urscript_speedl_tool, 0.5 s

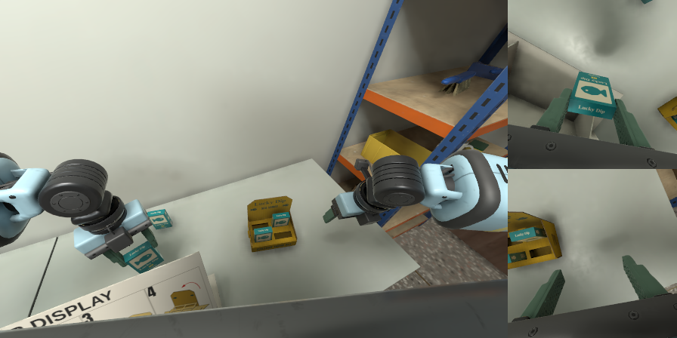R 243 441 272, -4 97 26, 99 -1 16, 80. L -267 430 173, 6 100 -8, 77 0 64, 56. Base. Camera 632, 0 69 72, 100 0 0

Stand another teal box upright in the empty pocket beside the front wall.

speedl(in_tool([-0.001, 0.000, 0.000, 0.00, 0.00, 0.00]), a=5) # right
rq_move(69) # right
speedl(in_tool([-0.072, 0.216, -0.012, 0.03, 0.00, 0.32]), a=5) # left
rq_move(130) # left
set_base([0.000, 0.000, 0.000])
